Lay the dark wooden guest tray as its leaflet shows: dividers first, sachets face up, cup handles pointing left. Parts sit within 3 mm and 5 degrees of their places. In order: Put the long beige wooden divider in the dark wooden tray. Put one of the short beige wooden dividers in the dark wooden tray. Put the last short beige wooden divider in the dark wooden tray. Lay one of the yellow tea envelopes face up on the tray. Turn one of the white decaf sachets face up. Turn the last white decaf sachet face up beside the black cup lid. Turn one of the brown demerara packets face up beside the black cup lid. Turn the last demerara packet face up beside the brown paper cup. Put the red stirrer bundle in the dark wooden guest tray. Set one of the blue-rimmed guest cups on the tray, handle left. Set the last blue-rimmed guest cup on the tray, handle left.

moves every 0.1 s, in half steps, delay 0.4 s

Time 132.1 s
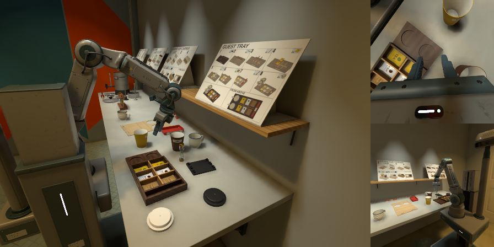C522 R461592459462591516539500592039e404502436

R486522624514550511500
R488528624514550511500
R490530624517550509500
R493532623517550507500
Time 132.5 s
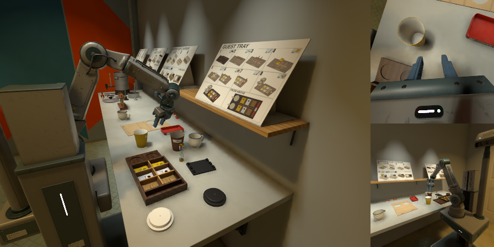C522 R458594485464586535569500572039e405504441

R495534621517548507500
R498536624517546505500
R502538627516544503500
R506536627514540501500
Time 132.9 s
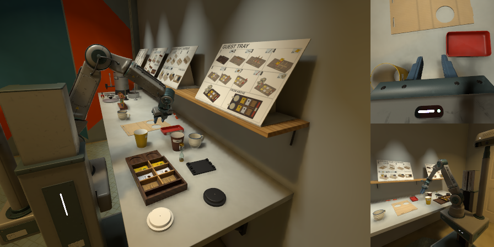C522 R455600512473579555590500543039e405506447

R514536627514536501500
R522534629514534501500
R528530630513530498500
R534528631509526498500
